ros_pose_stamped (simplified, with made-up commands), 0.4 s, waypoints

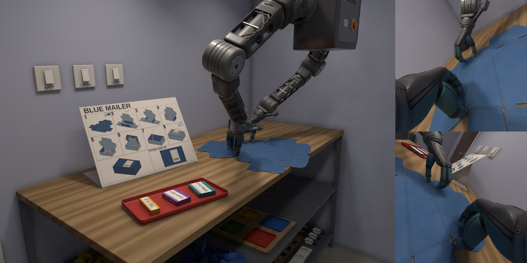R 372 -49 801, 12 17 -98, 52 83 21, 43, tips 17 18 124, 21 76 125, 4 76 125, -12 77 122. L 304 144 800, 16 -13 -98, -68 70 -21, 40, tips 15 -21 124, 21 -76 125, 4 -76 125, -12 -77 122. Base. Camera -396 1251 1194, 62 -75 -23, -77 -64 -2
right_pose: {position: {x: 0.3721, y: -0.0493, z: 0.8007}, orientation: {x: 0.273, y: 0.956, z: 0.100, w: 0.032}}
right_gripper: {position: 0.0428}
right_thumb: {thumb_x: 0.0167, thumb_y: 0.0183, thumb_z: 0.1241}
right_index: {index_x: 0.0210, index_y: 0.0765, index_z: 0.1251}
right_middle: {middle_x: 0.0041, middle_y: 0.0758, middle_z: 0.1248}
right_ring: {ring_x: -0.0124, ring_y: 0.0770, ring_z: 0.1218}
left_pose: {position: {x: 0.3038, y: 0.1437, z: 0.8003}, orientation: {x: -0.376, y: 0.921, z: -0.092, w: 0.049}}
left_gripper: {position: 0.0399}
left_thumb: {thumb_x: 0.0146, thumb_y: -0.0211, thumb_z: 0.1243}
left_index: {index_x: 0.0210, index_y: -0.0761, index_z: 0.1252}
left_middle: {middle_x: 0.0041, middle_y: -0.0759, middle_z: 0.1249}
left_ring: {ring_x: -0.0124, ring_y: -0.0772, ring_z: 0.1217}
base: {forward: 0.0000, left: 0.0000, turn_left: 0.000}

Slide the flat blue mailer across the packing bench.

right_pose: {position: {x: 0.2976, y: -0.0847, z: 0.8007}, orientation: {x: 0.302, y: 0.947, z: 0.099, w: 0.036}}
right_gripper: {position: 0.0482}
right_thumb: {thumb_x: 0.0150, thumb_y: 0.0128, thumb_z: 0.1249}
right_index: {index_x: 0.0209, index_y: 0.0767, index_z: 0.1251}
right_middle: {middle_x: 0.0041, middle_y: 0.0759, middle_z: 0.1249}
right_ring: {ring_x: -0.0124, ring_y: 0.0768, ring_z: 0.1217}
left_pose: {position: {x: 0.2729, y: 0.1183, z: 0.7953}, orientation: {x: -0.346, y: 0.932, z: -0.096, w: 0.045}}
left_gripper: {position: 0.0459}
left_thumb: {thumb_x: 0.0181, thumb_y: -0.0149, thumb_z: 0.1250}
left_index: {index_x: 0.0210, index_y: -0.0763, index_z: 0.1252}
left_middle: {middle_x: 0.0041, middle_y: -0.0760, middle_z: 0.1249}
left_ring: {ring_x: -0.0125, ring_y: -0.0770, ring_z: 0.1217}
